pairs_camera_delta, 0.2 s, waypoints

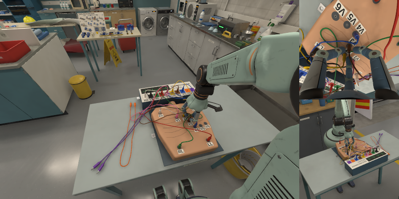R 217 88 587, -1 70 71, -88 33 -33, 23, tips 0 -19 146, 17 10 146, -17 10 146. Base. Head -13 46. Camera 587, 0 -70 -72

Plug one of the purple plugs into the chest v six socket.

position x=+0 y=-3 z=-3 grip=+1 thumb thumb_x=+0 thumb_y=+0 thumb_z=+0 index index_x=+0 index_y=+0 index_z=+0 middle middle_x=+0 middle_y=+0 middle_z=+0 | base forward=+0 left=+0 turn_left=+0.0 | head pan=+0.1 tilt=+0.0
